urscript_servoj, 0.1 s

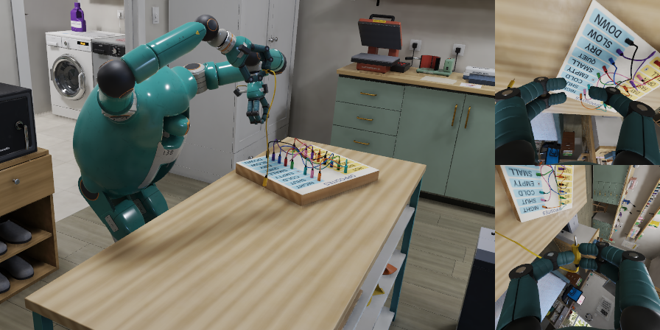R joints 130 82 -61 115 103 -56 9, 508 -64 439, 55 65 -53, 13 56 82, 5, tips 0 -13 130, 12 10 131, -12 10 131. L joints 117 62 -59 123 96 -101 -1, 434 105 225, 25 1 -97, 0 100 1, 29, tips 0 24 130, 12 -22 131, -12 -22 131. Torso joints 395. Base. Camera 1076 -1466 705, -37 86 -35, 91 42 6
servoj([2.2742, 1.4282, -1.0670, 2.0023, 1.7965, -0.9800, 0.1567]) # right
rq_move(245) # right
set_thumb([0.000, -0.013, 0.130]) # right
set_index([0.012, 0.010, 0.131]) # right
set_middle([-0.012, 0.010, 0.131]) # right
servoj([2.0464, 1.0766, -1.0317, 2.1476, 1.6818, -1.7554, -0.0256]) # left
rq_move(196) # left
set_thumb([0.000, 0.024, 0.130]) # left
set_index([0.012, -0.022, 0.131]) # left
set_middle([-0.012, -0.022, 0.131]) # left
set_torso([0.395])
set_base([0.000, 0.000, 0.0000])

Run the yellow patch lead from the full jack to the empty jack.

servoj([2.2726, 1.4294, -1.0670, 2.0010, 1.7977, -0.9794, 0.1539]) # right
rq_move(255) # right
set_thumb([0.000, 0.003, 0.119]) # right
set_index([0.012, -0.004, 0.123]) # right
set_middle([-0.012, -0.003, 0.123]) # right
servoj([2.0468, 1.0743, -1.0328, 2.1451, 1.6808, -1.7556, -0.0261]) # left
set_thumb([0.000, 0.023, 0.130]) # left
set_middle([-0.012, -0.023, 0.131]) # left
set_base([0.003, 0.034, -0.0051])
